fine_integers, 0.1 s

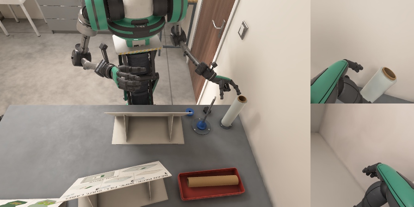R 449 -80 489, 36 93 11, 84 -38 39, 96, tips 15 -12 123, 21 106 124, 4 106 125, -13 107 122, -28 104 102. L 437 437 206, 90 7 -43, 8 -100 -1, 96, tips 15 10 124, 23 -102 126, 6 -104 125, -10 -40 66, -21 -39 60. Base. Camera 954 -177 987, -57 19 -80, 26 96 4
44864,-7960,48870,-12363,-12813,-18385,9600,1495,-1203,12307,2111,10563,12424,395,10632,12533,-1254,10667,12163,-2810,10437,10222,43701,43710,20577,-26113,-910,-16568,9600,1546,965,12383,2320,-10204,12553,617,-10382,12547,-982,-3989,6564,-2147,-3918,5956,0,0,0

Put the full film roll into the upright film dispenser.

44916,-7945,48850,-12365,-12812,-18381,9600,1492,-1200,12307,2113,10562,12425,393,10631,12533,-1256,10666,12164,-2811,10436,10223,46058,44167,19267,-26123,-918,-16547,7637,1495,-225,12438,2369,-9093,12508,617,-9189,12548,-983,-3993,6578,-2081,-3927,5920,1,0,1
